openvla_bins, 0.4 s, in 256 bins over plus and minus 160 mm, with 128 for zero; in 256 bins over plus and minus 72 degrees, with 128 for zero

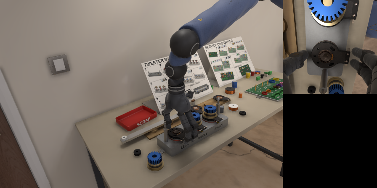R 149 152 753, 11 91 40, 52 29 -80, 99, tips 0 -62 176, 15 60 178, -15 60 178. Base. Camera 1382, -11 -91 -40

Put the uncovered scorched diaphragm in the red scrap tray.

128 129 127 128 128 128 144 128 134 128 128 124 128 128 122 128 128 128 128
